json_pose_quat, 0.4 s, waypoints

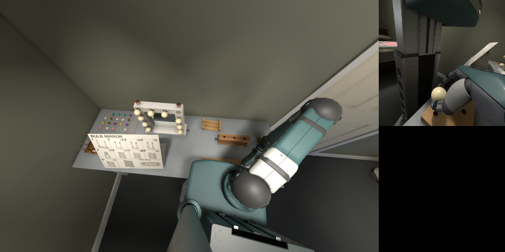R 193 -134 100, -57 -10 -82, -38 91 15, 31, tips 15 23 124, 21 70 125, 3 70 125. Base. Head 12 62. Camera 3 187 948, 46 10 -88, 22 -98 0
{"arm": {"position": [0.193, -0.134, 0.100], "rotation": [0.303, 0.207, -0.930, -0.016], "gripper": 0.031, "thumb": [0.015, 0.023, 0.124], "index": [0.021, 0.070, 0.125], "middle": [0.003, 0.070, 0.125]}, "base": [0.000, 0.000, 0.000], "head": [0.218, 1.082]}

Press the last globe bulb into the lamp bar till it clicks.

{"arm": {"position": [0.228, -0.068, 0.128], "rotation": [0.232, 0.323, -0.906, 0.146], "gripper": 0.016, "thumb": [0.017, 0.040, 0.120], "index": [0.021, 0.057, 0.122], "middle": [0.004, 0.064, 0.123]}, "base": [0.000, 0.000, 0.001]}
